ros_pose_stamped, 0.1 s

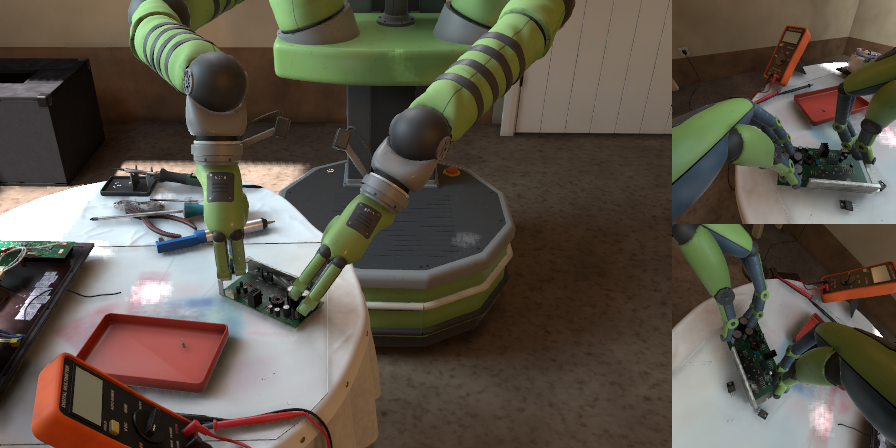R 800 -234 47, -25 -8 -97, 96 9 -25, 0, tips 15 37 145, 23 47 143, 6 46 144. L 842 -127 37, -11 -49 -87, -98 21 0, 27, tips 15 -19 147, 24 -58 144, 7 -65 142. Camera 1600 -34 604, -85 -6 -52, -6 100 -2
right_pose: {position: {x: 0.7996, y: -0.2343, z: 0.0469}, orientation: {x: -0.664, y: -0.736, z: 0.111, w: 0.066}}
right_gripper: {position: 0.0000}
right_thumb: {thumb_x: 0.0152, thumb_y: 0.0371, thumb_z: 0.1454}
right_index: {index_x: 0.0227, index_y: 0.0471, index_z: 0.1432}
right_middle: {middle_x: 0.0059, middle_y: 0.0461, middle_z: 0.1441}
left_pose: {position: {x: 0.8417, y: -0.1268, z: 0.0370}, orientation: {x: 0.608, y: -0.751, z: 0.161, w: 0.202}}
left_gripper: {position: 0.0275}
left_thumb: {thumb_x: 0.0154, thumb_y: -0.0188, thumb_z: 0.1471}
left_index: {index_x: 0.0242, index_y: -0.0579, index_z: 0.1444}
left_middle: {middle_x: 0.0070, middle_y: -0.0646, middle_z: 0.1421}

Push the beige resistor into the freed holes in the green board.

right_pose: {position: {x: 0.7994, y: -0.2343, z: 0.0452}, orientation: {x: -0.664, y: -0.736, z: 0.112, w: 0.067}}
right_thumb: {thumb_x: 0.0152, thumb_y: 0.0361, thumb_z: 0.1454}
right_index: {index_x: 0.0227, index_y: 0.0481, index_z: 0.1432}
right_middle: {middle_x: 0.0059, middle_y: 0.0471, middle_z: 0.1441}
left_pose: {position: {x: 0.8406, y: -0.1269, z: 0.0309}, orientation: {x: 0.607, y: -0.752, z: 0.160, w: 0.202}}
left_gripper: {position: 0.0121}
left_thumb: {thumb_x: 0.0183, thumb_y: -0.0458, thumb_z: 0.1461}
left_index: {index_x: 0.0196, index_y: -0.0367, index_z: 0.1350}
left_middle: {middle_x: 0.0067, middle_y: -0.0598, middle_z: 0.1403}
